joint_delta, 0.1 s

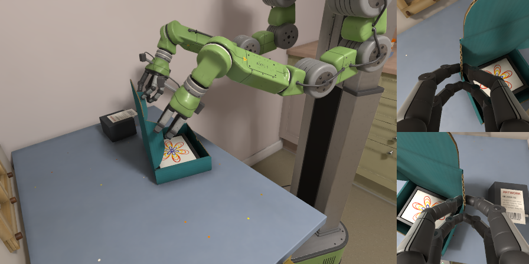R joints -4 -9 76 47 44 -94 93, 650 -86 190, 53 31 -79, 51 -86 0, 0, tips 19 -4 145, 18 8 146, -18 5 145, -18 -5 145. L joints 5 -21 82 54 43 -95 97, 622 181 191, 58 -19 -79, -32 -95 0, 0, tips 19 3 145, 18 -9 145, -18 -5 145, -18 4 145. Torso joints 736. Base. Camera 658 809 544, -18 -84 -51, -97 25 -6

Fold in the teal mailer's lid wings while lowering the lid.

R452466517521402530620500t500527481i500458467m500460468r500540468 L445471512518398527626500t500473482i500540469m500541466r500459466 B500500500
